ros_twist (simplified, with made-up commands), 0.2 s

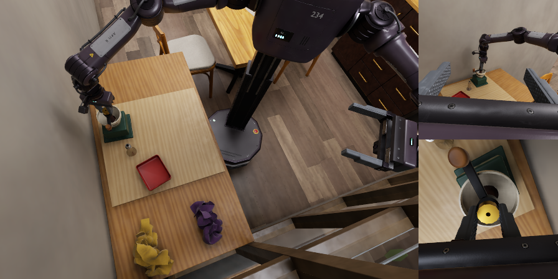R 439 -659 1011, 0 0 -100, 15 -99 0, 30. L 529 118 1463, -12 -99 -7, -99 12 7, 110. Base. Camera 818 -190 1852, -41 0 -91, -24 97 11

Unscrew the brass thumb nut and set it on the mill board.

right_twist: {linear: {x: 0.000, y: 0.000, z: 0.000}, angular: {x: 0.00, y: 0.00, z: 2.03}}
right_gripper: {position: 0.001}
left_twist: {linear: {x: 0.000, y: 0.000, z: 0.000}, angular: {x: 0.00, y: 0.00, z: 0.00}}
left_gripper: {position: 0.110}
cmd_vel: {linear: {x: 0.000, y: 0.000}, angular: {z: 0.00}}
